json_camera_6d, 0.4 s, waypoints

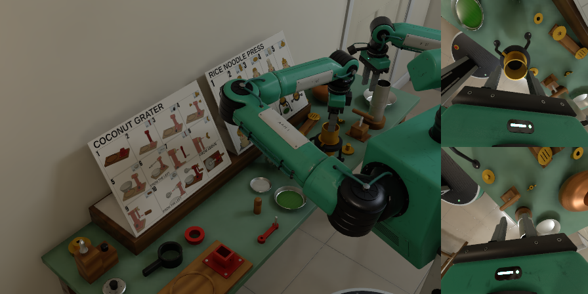R 525 -221 1701, -1 77 63, -34 -60 73, 35. L 358 -80 1546, -1 77 63, 19 -62 76, 56. Base. Camera 1111, 0 -78 -63
{"right": {"position": [0.525, -0.221, 1.701], "rotation": [-0.942, 0.205, -0.267, -0.336, -0.598, 0.727], "gripper": 0.035}, "left": {"position": [0.358, -0.080, 1.546], "rotation": [-0.982, -0.127, 0.140, 0.189, -0.620, 0.761], "gripper": 0.056}, "base": [0.000, 0.000, 0.000]}

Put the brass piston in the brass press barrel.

{"right": {"position": [0.484, -0.106, 1.701], "rotation": [-0.942, 0.206, -0.267, -0.337, -0.598, 0.727], "gripper": 0.035}, "left": {"position": [0.267, -0.062, 1.496], "rotation": [-0.982, -0.121, 0.145, 0.189, -0.623, 0.759], "gripper": 0.056}, "base": [0.000, 0.000, 0.000]}
